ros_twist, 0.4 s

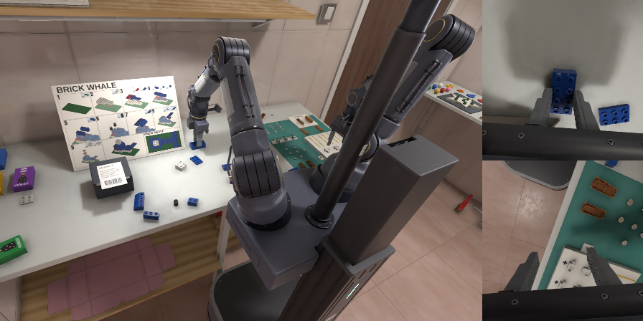R 230 -329 922, 0 0 -100, 90 43 0, 66. L 555 154 831, 0 0 -100, -100 2 0, 28. Base. Camera -346 538 1551, 64 -44 -63, -47 -87 13

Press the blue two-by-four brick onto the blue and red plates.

right_twist: {linear: {x: 0.000, y: 0.000, z: 0.000}, angular: {x: 0.00, y: 0.00, z: 0.00}}
right_gripper: {position: 0.066}
left_twist: {linear: {x: 0.000, y: 0.000, z: 0.000}, angular: {x: 0.00, y: 0.00, z: 0.00}}
left_gripper: {position: 0.011}
cmd_vel: {linear: {x: 0.000, y: 0.000}, angular: {z: 0.000}}
